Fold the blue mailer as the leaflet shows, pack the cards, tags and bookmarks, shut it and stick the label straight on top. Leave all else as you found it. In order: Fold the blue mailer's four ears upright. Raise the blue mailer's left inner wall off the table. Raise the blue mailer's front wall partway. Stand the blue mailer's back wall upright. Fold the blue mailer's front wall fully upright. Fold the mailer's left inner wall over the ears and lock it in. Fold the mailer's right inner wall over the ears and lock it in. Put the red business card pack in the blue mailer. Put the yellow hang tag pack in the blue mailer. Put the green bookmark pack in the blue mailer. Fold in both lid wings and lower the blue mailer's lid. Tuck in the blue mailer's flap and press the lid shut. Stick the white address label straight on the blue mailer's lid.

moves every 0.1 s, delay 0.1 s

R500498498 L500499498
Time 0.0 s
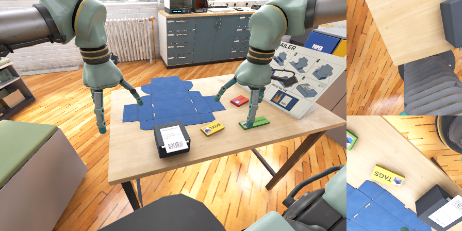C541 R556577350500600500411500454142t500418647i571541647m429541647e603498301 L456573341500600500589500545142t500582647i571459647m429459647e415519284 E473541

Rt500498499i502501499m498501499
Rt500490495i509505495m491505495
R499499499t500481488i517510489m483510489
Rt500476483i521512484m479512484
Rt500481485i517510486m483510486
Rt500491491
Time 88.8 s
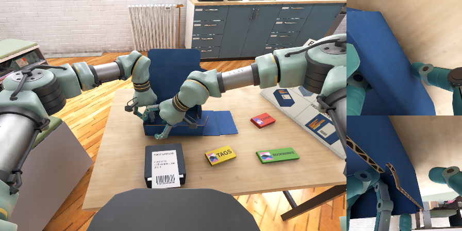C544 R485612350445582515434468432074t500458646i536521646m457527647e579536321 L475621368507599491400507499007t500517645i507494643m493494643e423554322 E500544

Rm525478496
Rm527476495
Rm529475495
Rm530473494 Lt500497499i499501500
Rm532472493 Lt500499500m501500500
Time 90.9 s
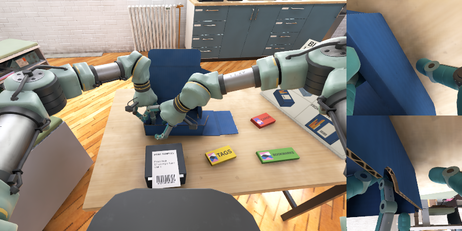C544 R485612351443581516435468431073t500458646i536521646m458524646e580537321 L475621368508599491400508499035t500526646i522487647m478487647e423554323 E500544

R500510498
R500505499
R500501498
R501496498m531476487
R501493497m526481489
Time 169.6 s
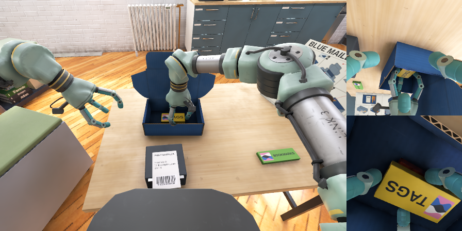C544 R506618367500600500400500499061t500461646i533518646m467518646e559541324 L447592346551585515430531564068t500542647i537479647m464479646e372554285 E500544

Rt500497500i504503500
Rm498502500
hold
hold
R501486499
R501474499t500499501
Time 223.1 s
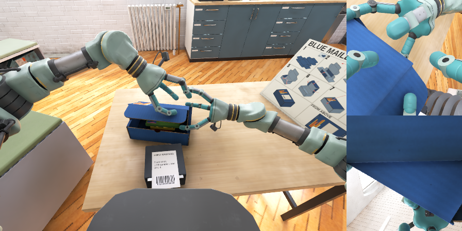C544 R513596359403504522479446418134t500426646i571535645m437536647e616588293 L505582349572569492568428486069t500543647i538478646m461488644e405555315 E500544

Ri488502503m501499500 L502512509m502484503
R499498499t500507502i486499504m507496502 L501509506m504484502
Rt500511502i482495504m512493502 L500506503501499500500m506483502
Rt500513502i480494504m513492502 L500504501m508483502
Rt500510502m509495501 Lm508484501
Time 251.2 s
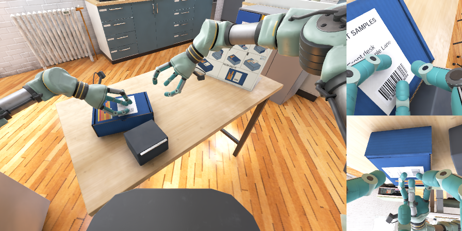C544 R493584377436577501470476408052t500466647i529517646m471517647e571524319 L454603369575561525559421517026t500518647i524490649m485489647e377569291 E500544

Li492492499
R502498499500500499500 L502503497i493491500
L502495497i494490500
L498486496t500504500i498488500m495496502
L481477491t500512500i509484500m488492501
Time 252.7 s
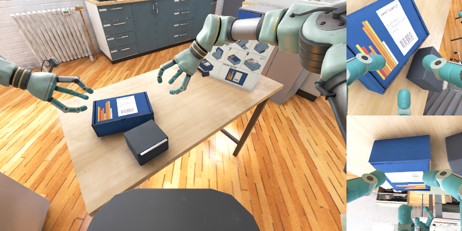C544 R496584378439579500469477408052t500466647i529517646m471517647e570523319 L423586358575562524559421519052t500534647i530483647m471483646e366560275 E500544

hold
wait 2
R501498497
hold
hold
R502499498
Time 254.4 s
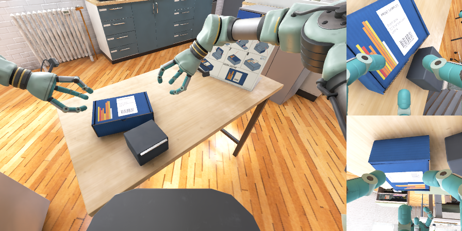C544 R496584377439579500469477408052t500466647i529517646m471517647e570523318 L423585358575562524559421519052t500534647i530483647m471483646e366560275 E500544

done
